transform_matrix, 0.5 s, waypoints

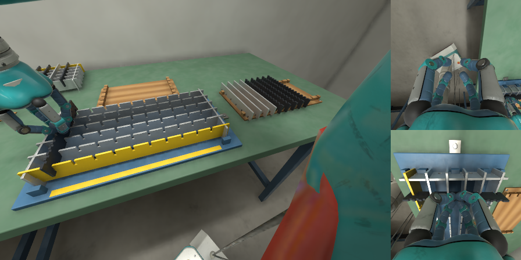R 481 -2 73, 6 -4 -100, 35 -94 6, 3, tips 0 -8 122, 8 0 123, 0 8 123, -8 0 122. L 381 373 165, 0 0 -100, 97 24 0, 27, tips 0 20 123, 20 0 123, 0 -20 123, -20 0 123. Base. Head -44 44. Camera 135 -57 269, 52 -50 -69, -70 -72 0
right matrix: 0.936 0.348 0.061 0.481 0.350 -0.936 -0.041 -0.002 0.042 0.060 -0.997 0.073; gripper: 0.003; thumb: 0.000 -0.008 0.122; index: 0.008 0.000 0.123; middle: 0.000 0.008 0.123; ring: -0.008 0.000 0.122
left matrix: -0.240 0.971 -0.001 0.381 0.971 0.240 -0.003 0.373 -0.003 -0.002 -1.000 0.165; gripper: 0.027; thumb: 0.000 0.020 0.123; index: 0.020 0.000 0.123; middle: 0.000 -0.020 0.123; ring: -0.020 0.000 0.123
base: 0.000 0.000 0.000
head: -0.769 0.767

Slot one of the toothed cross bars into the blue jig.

right matrix: 0.937 0.350 0.012 0.481 0.350 -0.937 -0.009 -0.003 0.008 0.012 -1.000 0.064; gripper: 0.000; thumb: 0.000 0.006 0.113; index: -0.015 -0.001 0.106; middle: 0.000 -0.015 0.106; ring: 0.013 -0.001 0.108
left gripper: 0.028; thumb: 0.000 0.021 0.123; ring: -0.020 0.000 0.124
